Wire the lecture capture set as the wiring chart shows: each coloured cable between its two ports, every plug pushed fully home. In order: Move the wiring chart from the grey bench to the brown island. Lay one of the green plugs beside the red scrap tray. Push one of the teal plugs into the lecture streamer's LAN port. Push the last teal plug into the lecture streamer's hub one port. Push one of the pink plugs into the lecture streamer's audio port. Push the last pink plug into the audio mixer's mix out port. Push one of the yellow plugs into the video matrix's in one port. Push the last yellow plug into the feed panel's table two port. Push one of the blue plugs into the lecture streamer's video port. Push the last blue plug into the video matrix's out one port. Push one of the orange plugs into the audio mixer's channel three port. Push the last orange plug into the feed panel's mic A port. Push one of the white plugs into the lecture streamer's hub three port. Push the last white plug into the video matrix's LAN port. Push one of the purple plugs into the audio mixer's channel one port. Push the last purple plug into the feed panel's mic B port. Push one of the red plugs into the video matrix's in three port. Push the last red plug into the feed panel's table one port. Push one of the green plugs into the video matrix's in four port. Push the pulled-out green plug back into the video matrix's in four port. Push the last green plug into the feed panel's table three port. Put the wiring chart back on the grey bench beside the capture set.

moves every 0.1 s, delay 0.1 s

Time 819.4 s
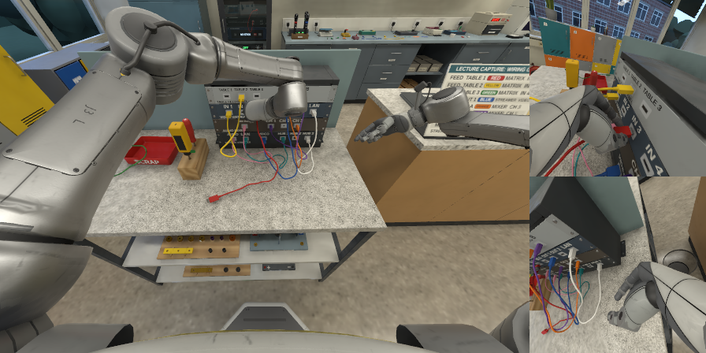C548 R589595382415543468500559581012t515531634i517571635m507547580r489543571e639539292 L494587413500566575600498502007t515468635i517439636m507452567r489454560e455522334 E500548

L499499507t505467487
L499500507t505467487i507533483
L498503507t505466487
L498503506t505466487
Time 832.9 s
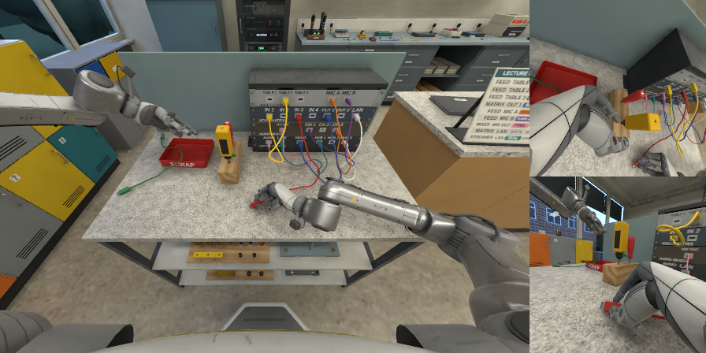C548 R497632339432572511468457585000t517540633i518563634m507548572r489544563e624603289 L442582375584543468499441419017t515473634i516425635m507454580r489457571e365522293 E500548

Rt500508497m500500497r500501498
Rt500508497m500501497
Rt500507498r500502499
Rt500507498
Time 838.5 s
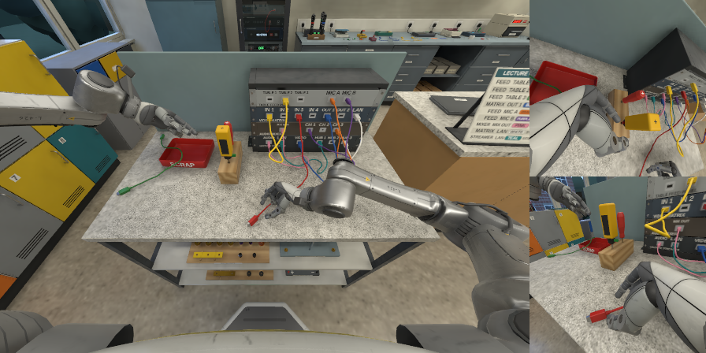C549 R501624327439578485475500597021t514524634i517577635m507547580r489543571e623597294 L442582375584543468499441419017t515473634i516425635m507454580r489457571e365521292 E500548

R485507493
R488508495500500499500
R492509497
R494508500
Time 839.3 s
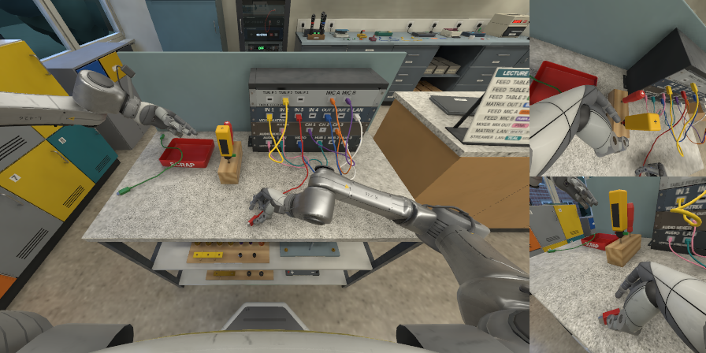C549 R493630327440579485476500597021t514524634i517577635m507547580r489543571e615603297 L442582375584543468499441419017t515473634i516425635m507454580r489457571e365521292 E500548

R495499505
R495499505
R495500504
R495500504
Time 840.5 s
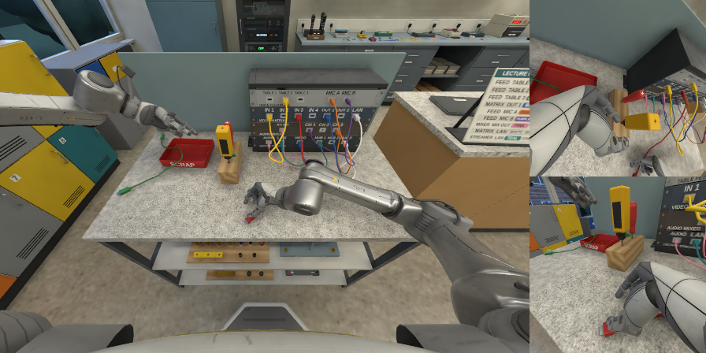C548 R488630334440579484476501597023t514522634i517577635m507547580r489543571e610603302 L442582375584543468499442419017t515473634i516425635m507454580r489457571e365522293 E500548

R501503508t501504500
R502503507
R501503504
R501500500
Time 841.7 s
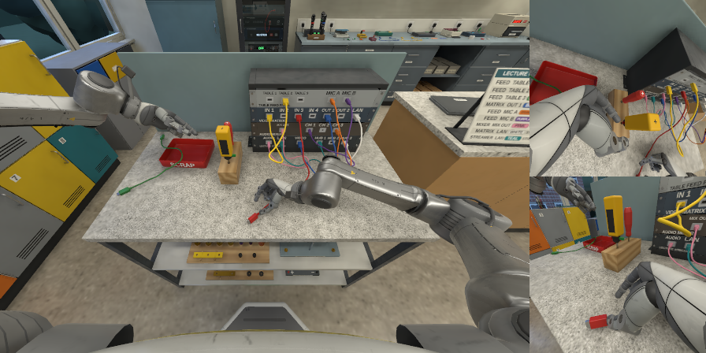C549 R500627333440577478465500594021t514524634i517577635m507547580r489543571e623594297 L442582375584543468499441419017t515473634i516425635m507454580r489457571e365522292 E500548

R512500498
hold
hold
hold
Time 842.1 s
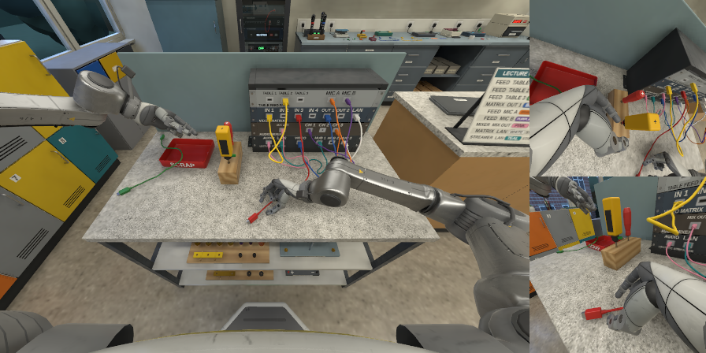C549 R503627333440577476463500593021t514524634i517577635m507547580r489543571e626591295 L442582375584543468499441419017t515473634i516425635m507454580r489457571e365522292 E500548

hold
L500495484
L501492468500499501500
L508493456500497503500
L518497451500496506500
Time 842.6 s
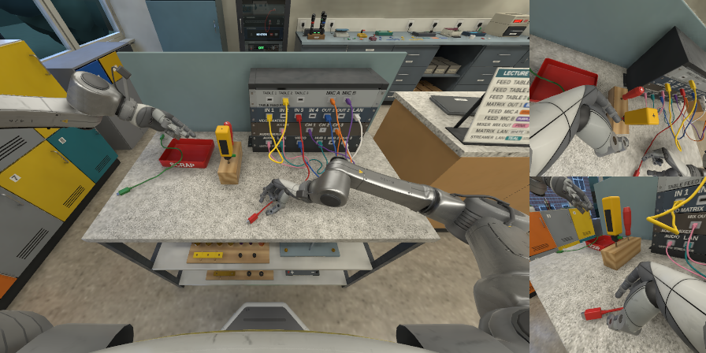C549 R503627333440576476463500593021t514524634i517577635m507547580r489543571e626591295 L442581367584544469501442419017t515473634i516425635m507454580r489457571e361519284 E500548

L527502452500495507500
L532506454499494507500
L536510457499494508500e507483500
L538513459499495508500e512484511
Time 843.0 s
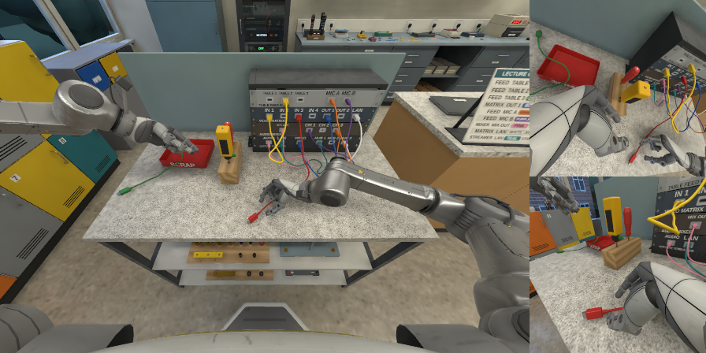C548 R503627333440576476463500593021t514524634i517577635m507547580r489543571e626591296 L451582350583550475511442419017t515473634i516425635m507454580r489457571e360514278 E500548

L540517462498495508500e519482524
L540520464497494508500e527480535
L540523467497494508500e537479545
L539526470498494508500e547482553
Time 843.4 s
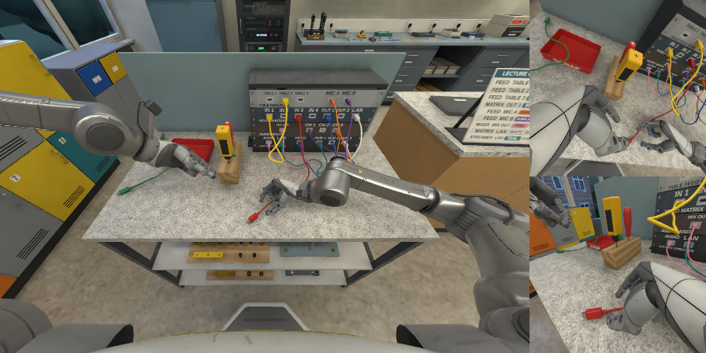C548 R503627333440576476463500593021t514524634i517577635m507547580r489543571e626591296 L467590334579559481524442422017t515473634i516425635m507454580r489457571e367506285 E500548

L539529473498494509500e553493559
L538532475497493509500e556508562
L535535478497493508500e557521561
L532537482497493507500e557530556
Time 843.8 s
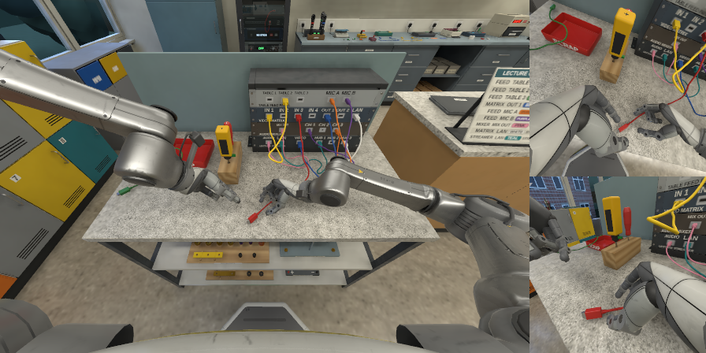C548 R502627333440576476463500593021t514524634i517577635m507547580r489543571e625591296 L484604321572567486539443427017t515473634i516426635m507454580r489457571e393506313 E500548

L526536486497494505500e551533544
L519533490498495505500
L512528494498496504500
L507523497
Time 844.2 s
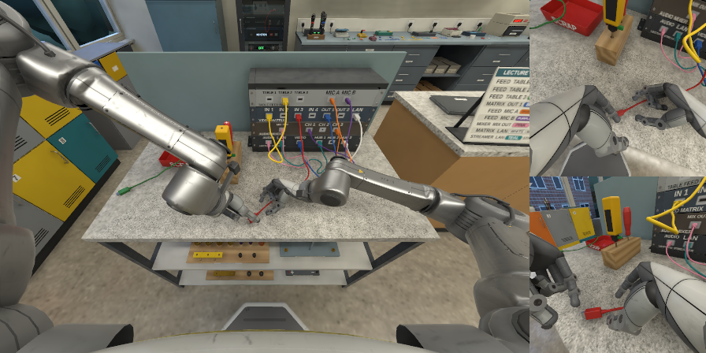C549 R502627333440576476463500593021t514524634i517577635m507547580r489543571e625591296 L493617317569572488547444432017t515473634i516425635m507454580r489457571e407516326 E500548

L503519498
L500515499
L497508502
L494502505
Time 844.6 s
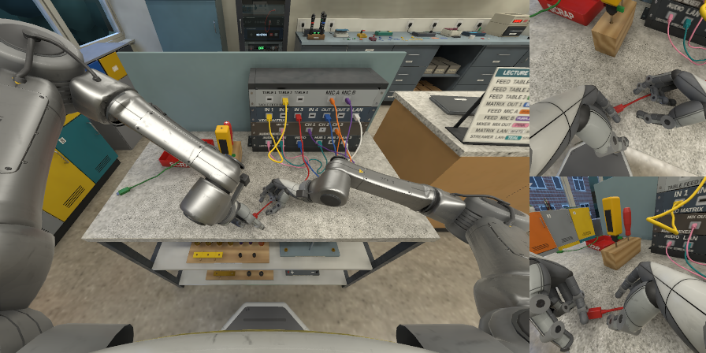C549 R502627333440576476463500593021t514524634i517577635m507547580r489543571e625591296 L495626316567573489550444434017t515473634i516425635m507454580r489457571e412525330 E500548

L493499505e495495496
L493499505
L493499505
L494500505
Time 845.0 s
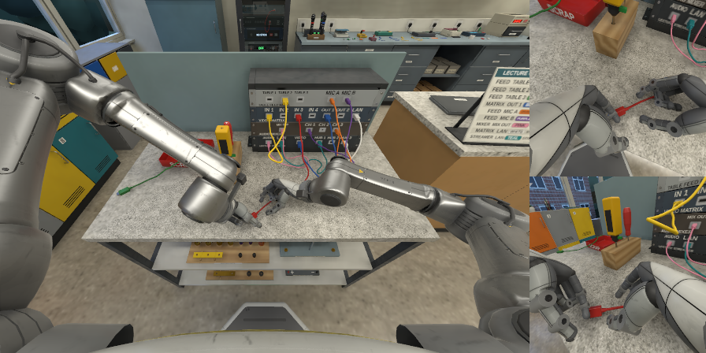C548 R502627333440576476463500593021t514524634i517577635m507547580r489543571e625591296 L493626319567573489550444434017t515473634i516426635m507454580r489457571e409523329 E500548

L494500505
L494501504
L495502503
L496502502
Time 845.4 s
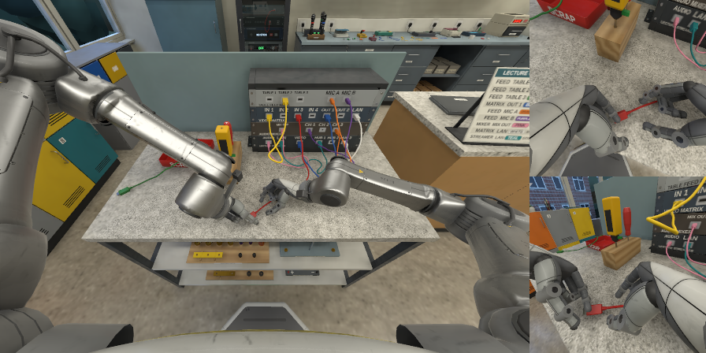C549 R502627333440576476463500593021t514524634i517577635m507547580r489543571e625591296 L490627321567573489550444434017t515473634i516426635m507454580r489457571e407523328 E500548

L497502502
L498502501
hold
hold
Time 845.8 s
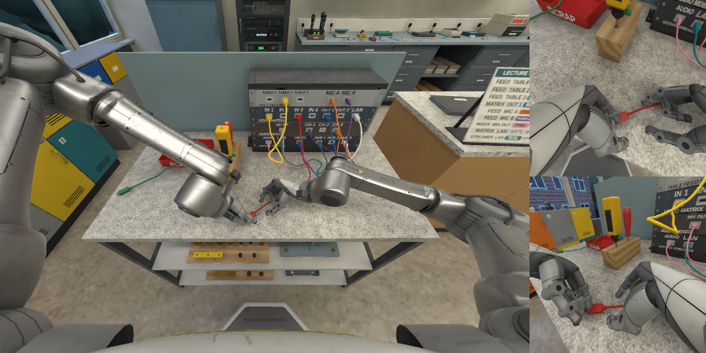C549 R502627333440576476463500593021t514524634i517577635m507547580r489543571e625591296 L489628322567573489550444434017t515473634i516427635m507454580r489457571e406523327 E500548

L500500499
Li500499501
Li500498501
hold
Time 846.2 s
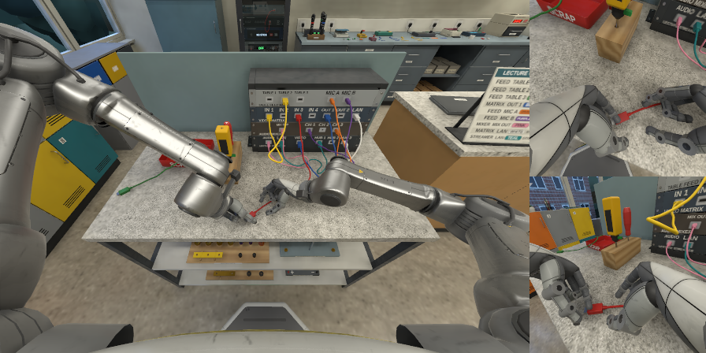C549 R502627333440576476463500593021t514524634i517577635m507547580r489543571e625591296 L489628323567573489550444434017t515473634i517427635m507454580r489457571e406523328 E500548

R498499499500499500500t500501500
R492501498500494500500t500502500i500498500 Li499497500
R486503496500489499500t500507499i500493499m500500498r500500498
R483504496501487499500t500499500i500501500m500500501r500500501 Li499497500
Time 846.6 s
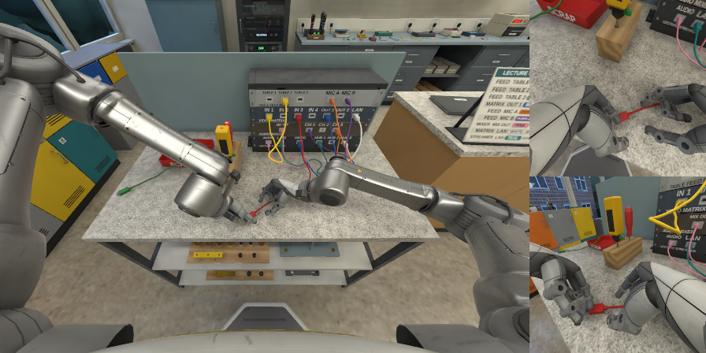C548 R501627333441576474460500592020t514525634i517577635m507547580r489543571e624591297 L489628323567573489550444434017t515473634i517427635m507453580r489457571e406523328 E500548

R483504496501488500500t500499500i500501500r500500501
R485505495500489500500 Li499496501
R489507496500491500500
R491508496500495500500
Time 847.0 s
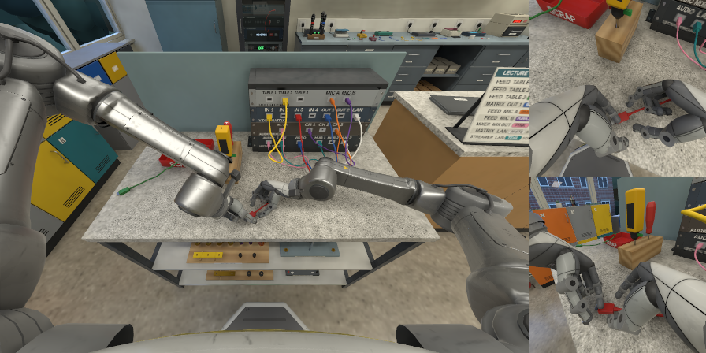C549 R494630331448577464443500582019t515526634i517576635m507547580r489543572e618590304 L489628322567573489550444434017t515473634i516427635m507453580r489457571e406523327 E500548

R493507496
R495507496
R496507497 Li499495501
R498504498500500500500
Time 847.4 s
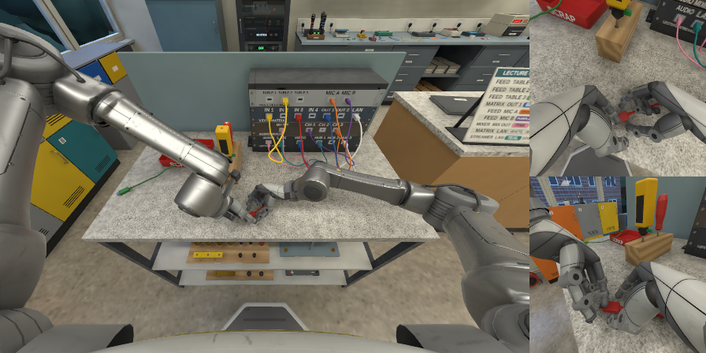C549 R492633330449577462441500580019t515526634i517576635m507547580r489543572e616592304 L489628322567573489550444434017t515473634i516427635m507453580r489457571e406523328 E500548

hold
Rt500502501i499498501
Rt500503501i499497501 Li498495500
Ri500496500
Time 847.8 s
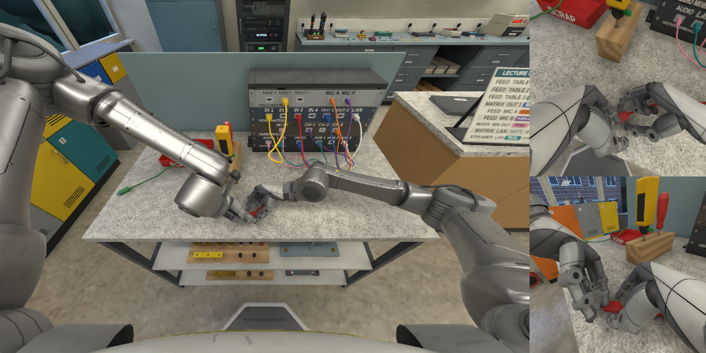C548 R492633330449577462440500580018t515526634i516575636m507547580r489543572e615592305 L489628323567573489550444434017t515473634i516427636m507453580r489457571e406523328 E500548

Rt501505500i501493499
Rt501506500i501493500
Ri500495500
Rt501506500i500498500 Li499495501
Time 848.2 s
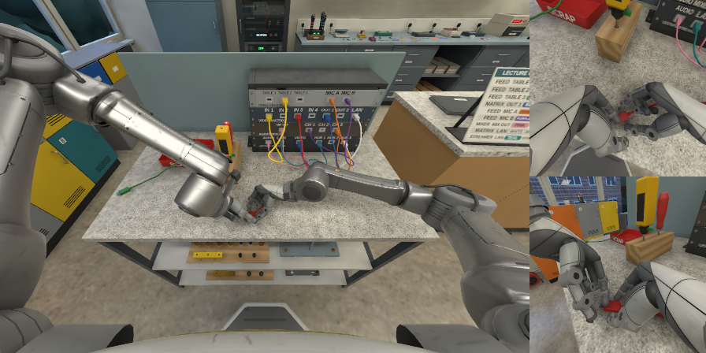C548 R492633330449577462440501580013t515528635i517568636m507547580r489543572e615592305 L489628323567573489550444434017t515473634i516426635m507453580r489457571e406523328 E500548

Rt501508499i499501499
hold
Rt502509499
Ri500501500
hold
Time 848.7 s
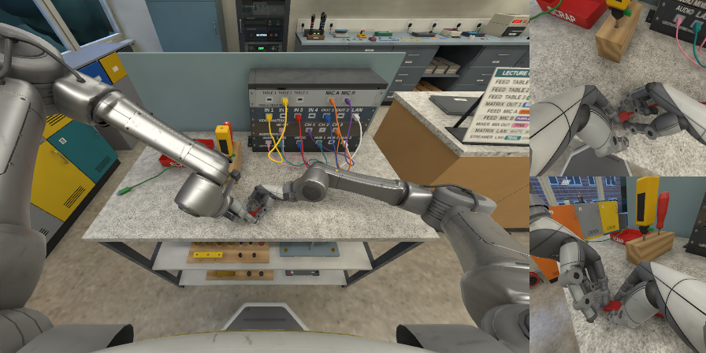C548 R492633330449577462440501580009t516533635i516569635m507547581r489543572e615592305 L489628323567573489550444434017t515473634i516426635m507453580r489457571e406523328 E500548

Rt501507499 Li499494501
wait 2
Ri500497499m499500499r500500499
Rt501512496i501490497m500500497r500500497
Rt502518494i502485496m500500496
Rt502519494r500500497 Li499494500
Rt501518494i502486496m500500497r500500497
Rt501518494m500500497r500500497
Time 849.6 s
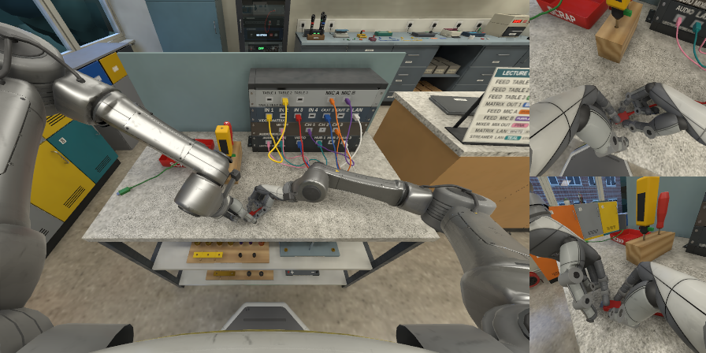C548 R491633330449577462440500580005t516536634i517567635m507547577r489544568e615592305 L489628323567573489550444434017t515473634i516426635m507453580r489457571e406523328 E500548

Rt501518494m500500497r500500497
Rt501518494m500500497r500501497
Rt501518494m500500497r500501497
Rt501518494m500500497r500501497
Rt501518494m500500497r500501497
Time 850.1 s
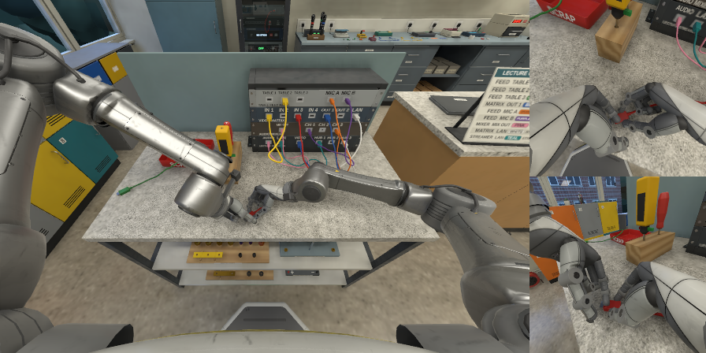C548 R491633330449577462440500580005t516536634i517567635m507547572r489545563e615592305 L489628323567573489550444434018t515473634i516426635m507453580r489457571e406523328 E500548

Rt501518494m500500497 Li499495502
Rt501518494m500501497r500501499
Rt501518494r500501499
Rt503526490i504478492r500501500 L496493499
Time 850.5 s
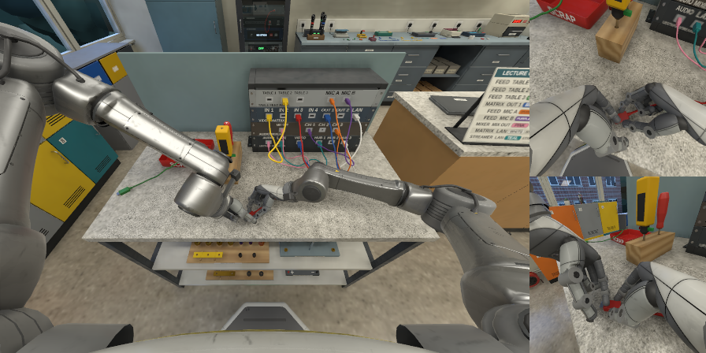C548 R491633330449577462440500580005t516536634i517567635m507548568r489546560e616592305 L489628323567573489550444434017t515473634i516426636m507453580r489457571e406523328 E500548

Rt503532486i505473488 L490478499
Rt504533486i505472488 L482462501501502498500i500499500e474462473
Rt504532486 L473450503503505495500i500503499e456453455
R498494497500503500500t504532486i504472487 L464447508504508492500i500504499e444454438
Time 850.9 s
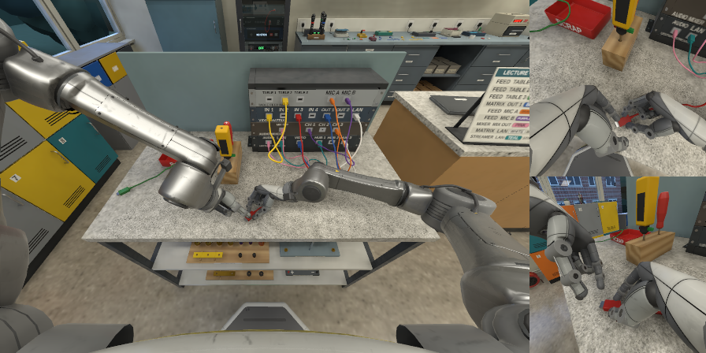C549 R491633329449577462440500580004t516537634i518567635m507548568r489546561e615592304 L484617323568572489548444432019t515473634i516422637m507453580r489457571e400515322 E500548

R495479494501509500500t504532486i504471487 L459448513504509491500i500503499
R493464492501515499500t504532486 L460452518503508491500
R494455494501521499500t504532486 L463458522503507491500e446508436
R495451496501525499500t504532486 L465464527503507491500e445536445
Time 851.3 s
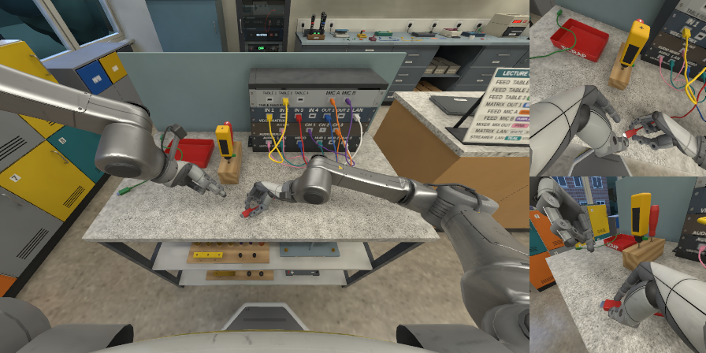C548 R490624328444577470453500588004t516537634i517567635m507548568r489546561e616591305 L469596329575565484534443425018t515473634i516425636m507453580r489457571e378499295 E500548

R495445500501530499500t504532486 L460469533502508491500e454545455
R494439503501534499500t504532486 L455471541502508490500e469537467
R496435505500536498500t504532486 L455476549502508489500e483530487
R499435506500536498500t504532486e433453551 L459482555502508488500e494524506
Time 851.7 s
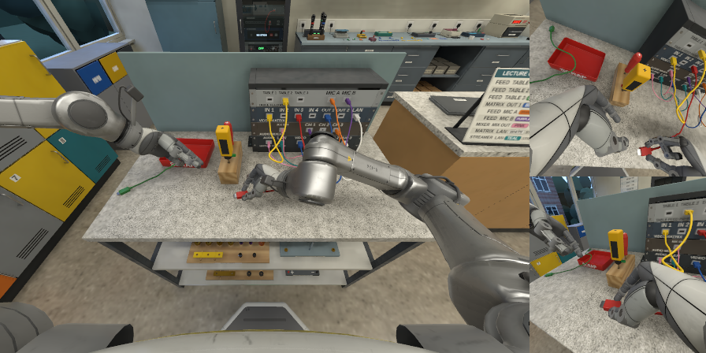C548 R488601330437577497495500600004t516537634i517567635m507548568r489546561e606591313 L453583344580556477518442421018t515473634i516426636m507453580r489457571e360513276 E500548

R503438508500535498500t504532486e440424549 L469491555502507489500
R506441511500534498500t504532486e451401540 L481499552501506491500
R511443515500533497500t504532486e465377525 L492504544501504494500e506512523
R515444521500535497500t503532486e477367506 L501507537501502496500e513519535
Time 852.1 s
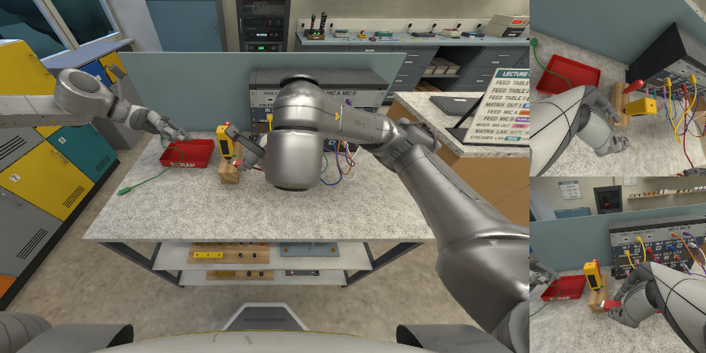C549 R490574336445578529548501588004t516537634i517567635m507548568r489546561e580552333 L442580368584544468501441419018t515473634i516426636m507453580r489457571e361523286 E500548

R520451530500536498500t503532486e485385491 L504506525
R523464541499537498500t503532486e490420486 L504504511500500499500
R523480551498537498500t503532486e488447487
R521494556498536498500t503532486e481459489
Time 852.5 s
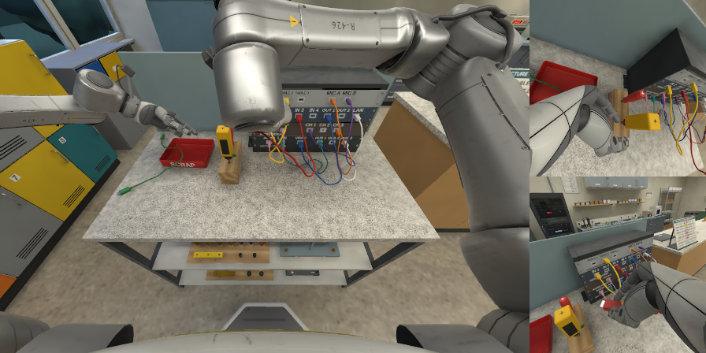C548 R498560351465579550582500557004t516537634i517567635m507548568r489546561e576520331 L442582375584543467499441419018t515473634i516426636m507453580r489457571e364526292 E500548

R517504559499536499500t503532486e470467491
R513510560500536499500t503532486e459476494
R510516558500529499500t503532486e456485495
R508521555500517500500t503532486e461491496
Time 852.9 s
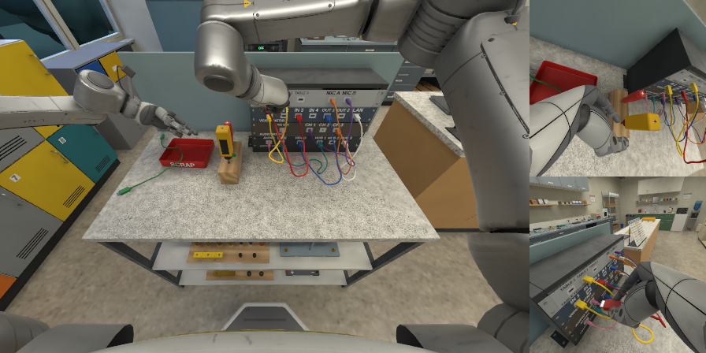C549 R506564379497581558600499506004t516537634i517567635m507548568r489546561e560504327 L443582375585543468499441419018t515473634i516426636m507453580r489457571e364526292 E500548

R507520547501508500500t503532486e471500499
R505514538t503532486e481509503
R503510529t503532486
R502507522t503532486
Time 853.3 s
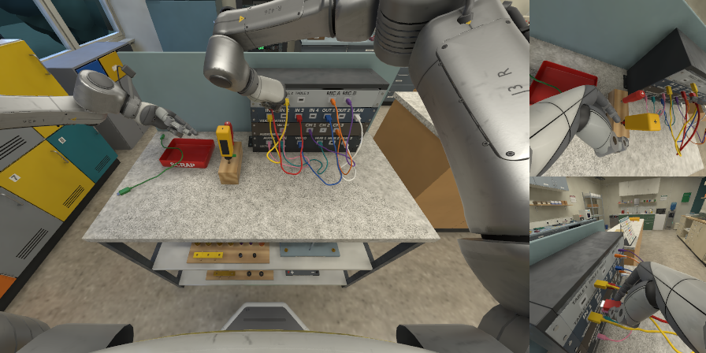C549 R508570396502581559600499498004t516537634i517567635m507548568r489546561e552506327 L443582374584543468499441419018t515473634i516426636m507453580r489457571e364526291 E500548

R501504514t503532486
Rt503532486
Rt503528489i505475490r500500499
Rt501520493i503483494m500501499r500501499
